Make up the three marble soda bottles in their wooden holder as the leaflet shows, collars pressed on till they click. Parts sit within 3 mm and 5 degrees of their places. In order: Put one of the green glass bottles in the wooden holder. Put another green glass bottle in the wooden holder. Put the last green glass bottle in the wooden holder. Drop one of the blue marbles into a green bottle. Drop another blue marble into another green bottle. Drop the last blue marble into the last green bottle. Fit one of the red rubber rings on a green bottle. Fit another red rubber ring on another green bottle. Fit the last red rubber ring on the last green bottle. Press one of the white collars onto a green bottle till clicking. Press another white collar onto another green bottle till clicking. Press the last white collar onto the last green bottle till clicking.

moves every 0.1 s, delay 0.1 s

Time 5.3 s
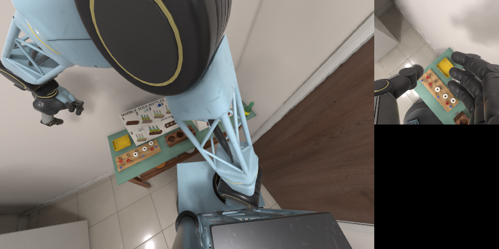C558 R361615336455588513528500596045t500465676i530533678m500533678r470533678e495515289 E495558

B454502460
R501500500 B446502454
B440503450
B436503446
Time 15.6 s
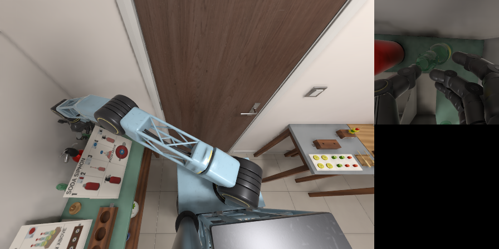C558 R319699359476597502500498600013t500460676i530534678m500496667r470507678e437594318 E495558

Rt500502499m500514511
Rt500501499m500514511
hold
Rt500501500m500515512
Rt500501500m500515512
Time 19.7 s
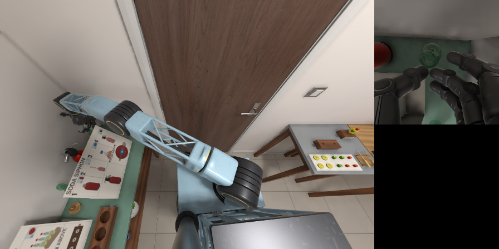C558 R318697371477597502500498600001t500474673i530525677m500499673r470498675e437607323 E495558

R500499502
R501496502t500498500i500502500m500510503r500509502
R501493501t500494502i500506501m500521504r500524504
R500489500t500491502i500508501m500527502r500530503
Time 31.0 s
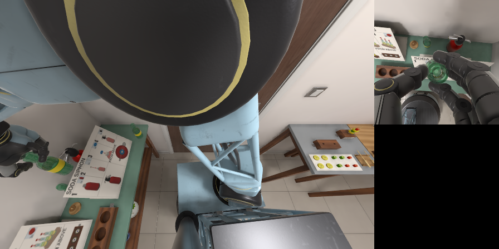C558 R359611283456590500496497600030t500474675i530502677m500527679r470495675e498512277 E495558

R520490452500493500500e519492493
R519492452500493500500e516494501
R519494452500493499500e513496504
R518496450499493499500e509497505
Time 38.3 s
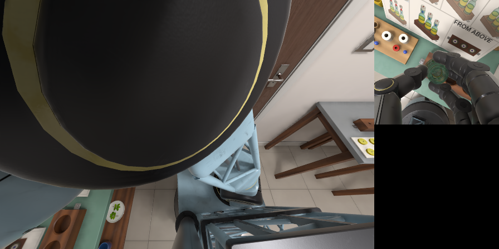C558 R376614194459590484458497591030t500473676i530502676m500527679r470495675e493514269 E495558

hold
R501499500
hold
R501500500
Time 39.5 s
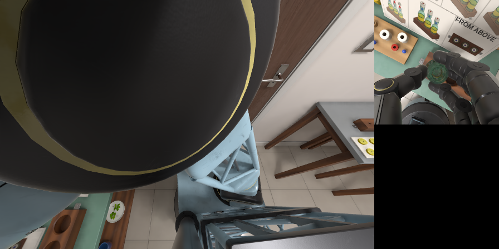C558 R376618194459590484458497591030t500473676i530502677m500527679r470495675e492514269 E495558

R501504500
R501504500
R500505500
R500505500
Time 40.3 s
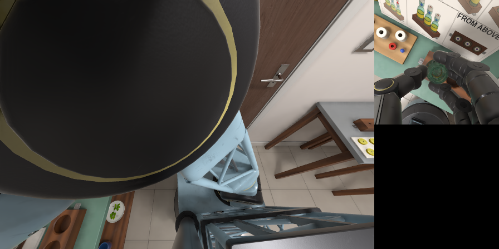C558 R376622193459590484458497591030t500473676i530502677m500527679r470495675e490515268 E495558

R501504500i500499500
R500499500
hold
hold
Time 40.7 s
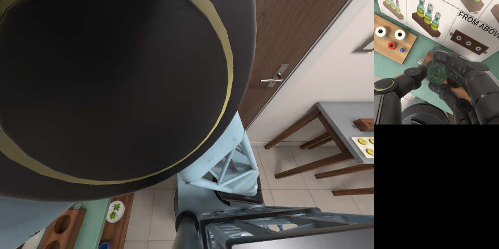C558 R376623194459590484458497591030t500473676i530502677m500526679r470495675e490515268 E495558

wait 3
Rt500507498m500489496
Rt500502500m500497500
Rt500499500i500501500m500501500
Rr500501500
Rt500499500i500502500r500502500
Rt500499500i500502500m500501500
Rt500496499i500505500m500503499r500505500
Rt500492499i500513500m500507499r500513501
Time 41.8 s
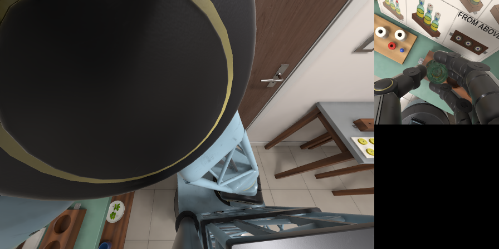C558 R376623194459590483458498591035t500471676i530503677m500529679r470497675e490515268 E495558

Rt500490499i500520500m500508499r500519502
R500500500t500489500i500521501m500509500r500527502
Rt500493501i500519502m500505500r500527502
Rt500497500i500512501m500502500
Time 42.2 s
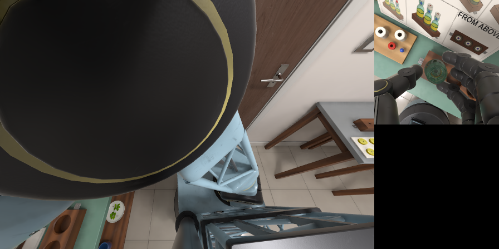C558 R376623194459590483458498591054t500460675i530524677m500538678r470520677e490515268 E495558

Rt500501500m500499500r500509501
Rt500502500m500498500
Rt500503500m500497500
Rt500503500m500497500
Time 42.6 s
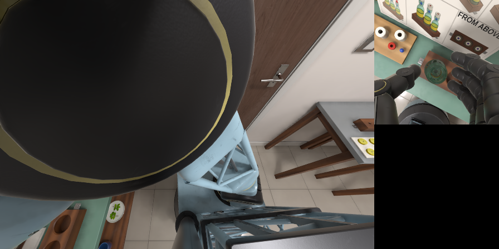C558 R376623194459590483458498591052t500461676i530533678m500536678r470533678e490515268 E495558

Rt500503500m500497500
R500497500t500503500m500497500
R500490500
R500481501
R498472503
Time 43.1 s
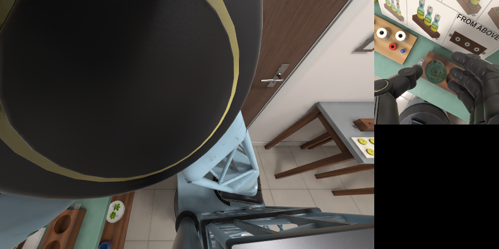C558 R376619194459590483458498591047t500463676i530533678m500534678r470533678e491514269 E495558

R495464505500501499500
R489458510500502499500
R483456516501503499500
R476460523501505499500
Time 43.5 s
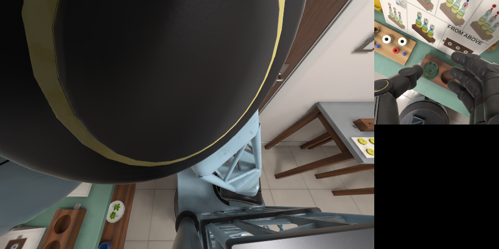C558 R372602198459590485461497592046t500464676i530533678m500534678r470533678e494513270 E495558

R471467527500506498500
R466474532500506498500
R464481535501507498500
R464487536501507498500
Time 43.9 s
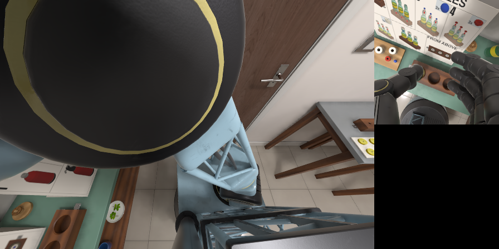C558 R360590210461591488468498595046t500464676i530533678m500534678r470533678e490515272 E495558

R464492538501507499500e474516509
R465497540500507499500
R466502541500508499500
R468507541501507499500
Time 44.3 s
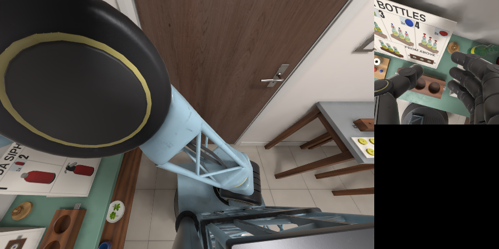C558 R343588229463593493480499598046t500464676i530533678m500534678r470533678e476524276 E495558

R470513541501507499500
R472519541501507499500
R474522541501506499500
R476524540501506499500
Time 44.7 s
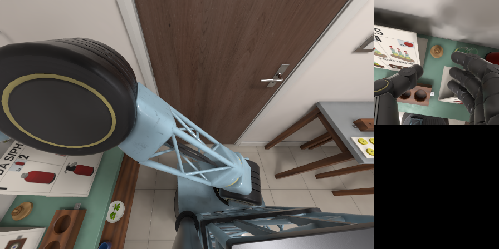C558 R330595247465594498489498599046t500464676i530533678m500534678r470533678e466532280 E495558

R476524540501506499500
R477524539500506499500
R478523537500506499500
R482520531501505499500e482521509
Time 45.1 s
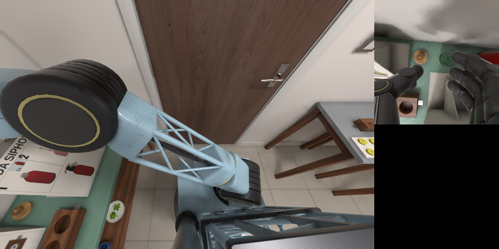C558 R321605263467594501497498600046t500464676i530533678m500534678r470533678e459539283 E495558

R486518523501504500500
R492516514
R498512505
R500506501
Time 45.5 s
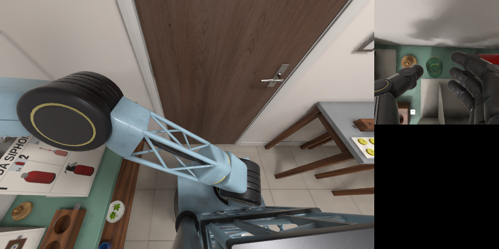C558 R316613271468595503502498600046t500464676i530533678m500534678r470533678e453547286 E495558

hold
hold
hold
E503500
E518500
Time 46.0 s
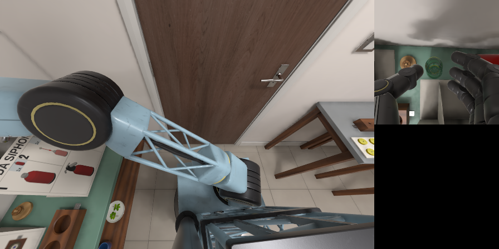C558 R316614272467594503502498600046t500464676i530533678m500534678r470533678e453547286 E495558

E543499
E574498
E604497
E629496
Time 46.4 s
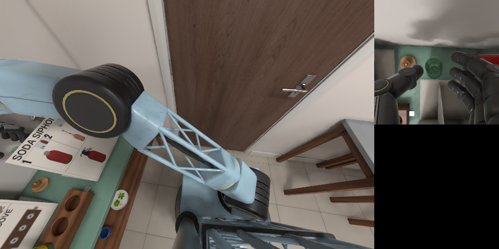C557 R333614318469594511528498596046t500464676i530533678m500534678r470533678e469547297 E510557

E648496
E658496
E660496
R500500499 E652496
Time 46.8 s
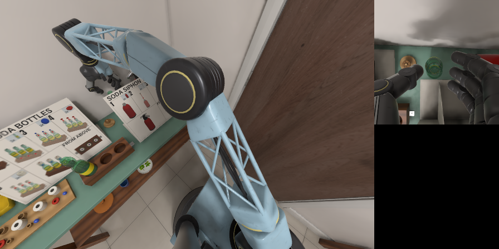C556 R420614402483594528581498559046t500464676i530533678m500534678r470533678e514547302 E548556

E637496
E613497
E584498
E550499
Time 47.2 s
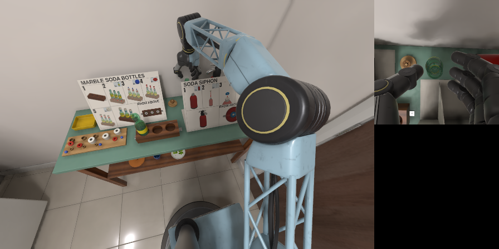C556 R517614419499594533600498509046t500464676i530533678m500534678r470533678e548547284 E579556

hold
hold
hold
hold
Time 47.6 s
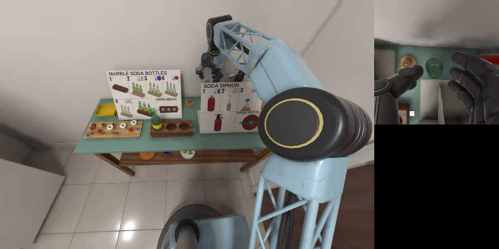C555 R533614416502594533600498501046t500464676i530533678m500534678r470533678e552547280 E583555

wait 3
R500501499
R500503498
R500505497
R499505496
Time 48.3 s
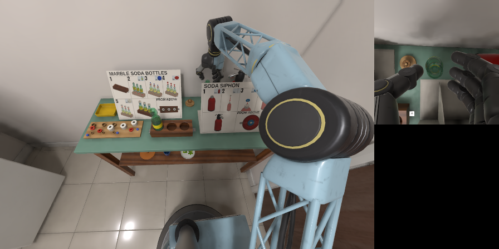C555 R533615416502594533600498501046t500464676i530533678m500534678r470533678e552547280 E583555

R499505497
R500505498
R500505499
R500505499
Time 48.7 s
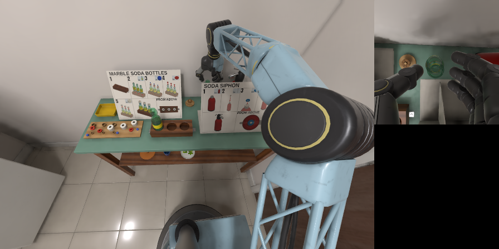C555 R532618415502594533600498501046t500464676i530533678m500534678r470533678e552546279 E583555

R500505499
R500505499
R500505499
R500505499
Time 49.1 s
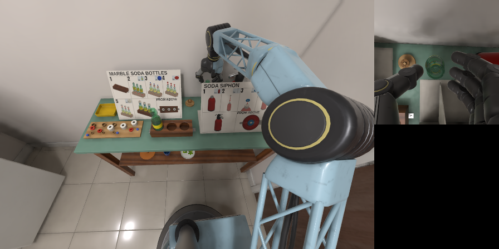C555 R532620415502594533600498501046t500464676i530533678m500534678r470533678e553546279 E583555

R500506500
R500506500
R500505500
R500505499
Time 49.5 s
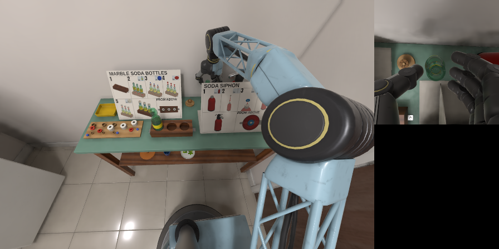C555 R532623415502595533600498501046t500464676i530533678m500534678r470533678e553547279 E583555

R500505499
R500505500
R500505500
R500505499
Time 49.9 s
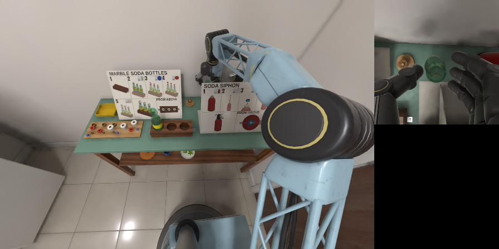C555 R532625415502594533600498501046t500464676i530533678m500534678r470533678e553547279 E583555

R500504499
hold
R500501500
hold
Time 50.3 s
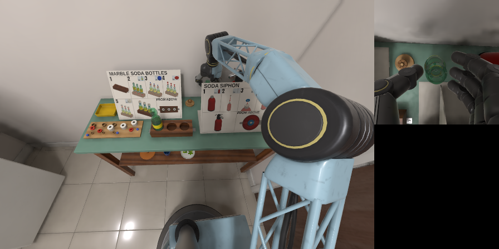C555 R532627415502594533600498501046t500464676i530533678m500534678r470533678e553547280 E583555

hold
Rt500503500i500497500m500497500r500497500
Rt500505500i500495500m500495500r500495500
Rt500505500m500495500r500495500
Rt500505500i500495500m500495500r500495500
Rt500505500i500495500m500495500r500495500
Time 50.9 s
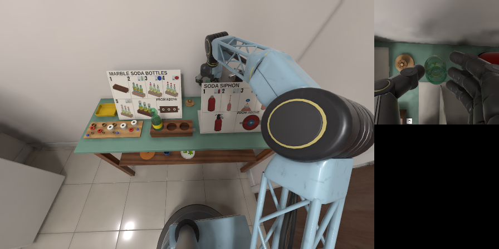C555 R532627415502594533600498501038t500467676i530529678m500529678r470529678e553547280 E583555

Rt500505500i500495500m500495500r500495500
Rt500499500i500495500m500499500r500495500
Rt500499500i500495500r500495500
Ri500495500r500495500
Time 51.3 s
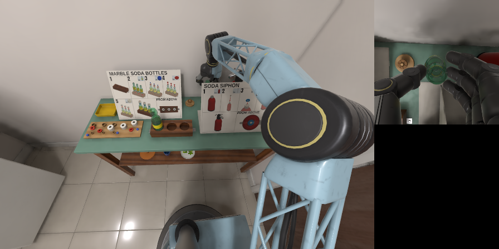C555 R532627415502594533600498501034t500470676i530523678m500527679r470523678e553547280 E583555

Ri500495500r500495500
Ri500495500r500495500
Ri500495500r500495500
Ri500495500r500495500
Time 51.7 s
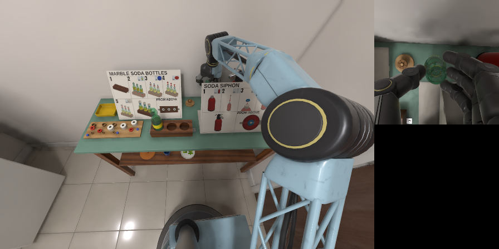C555 R532627415502594533600498501034t500469676i530518678m500527678r470518678e553547280 E583555

Ri500495500r500495500
Ri500495500r500495500
Ri500495500r500495500
Ri500495500r500495500
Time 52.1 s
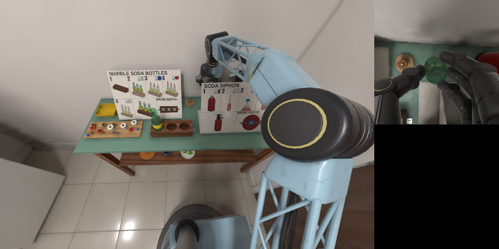C555 R532627415502594533600498501034t500469676i530511678m500527678r470511678e553547280 E583555

Rt500505499i500499499m500497499r500499499
Rt500510497i500498498m500494498r500498498
Rt500515495i500496497m500492497r500496497
Rt500513496
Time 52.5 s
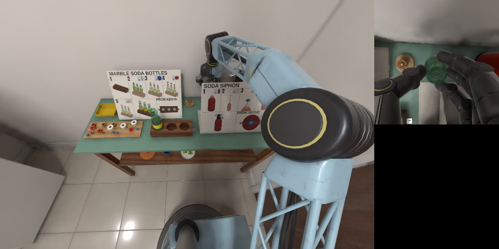C555 R532627415502594533600498501032t500471676i530508677m500526678r470508677e553547280 E583555

Rm500489497r500497499
Rt500509497m500487497
Ri500498500m500486497
Rr500499500
R500496499
R500489500
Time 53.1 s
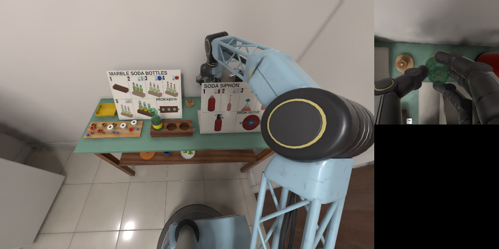C555 R532627415502595533600497501030t500475675i530504676m500528679r470504675e553547280 E583555

R499479499
R499469498t500510497m500485496r500499500
R496460496
R491455492499499500500
